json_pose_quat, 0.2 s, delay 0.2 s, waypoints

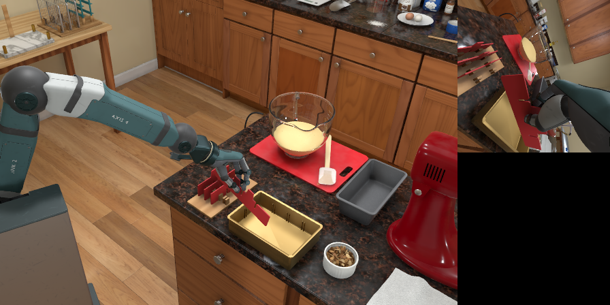R -55 -559 1081, -38 -18 -91, 27 -96 8, 0, tips 15 40 124, 22 53 125, 4 53 125. Base. Camera -883 -78 1915, 70 -38 -60, -47 -88 1
{"arm": {"position": [-0.055, -0.559, 1.081], "rotation": [0.068, 0.968, 0.127, -0.205], "gripper": 0.000, "thumb": [0.015, 0.040, 0.124], "index": [0.022, 0.053, 0.125], "middle": [0.004, 0.053, 0.125]}, "base": [0.000, 0.000, 0.000]}

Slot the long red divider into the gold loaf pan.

{"arm": {"rotation": [0.065, 0.969, 0.123, -0.206], "gripper": 0.001, "thumb": [0.017, 0.052, 0.119], "index": [0.021, 0.045, 0.122], "middle": [0.005, 0.048, 0.122]}, "base": [-0.061, -0.002, 0.072]}
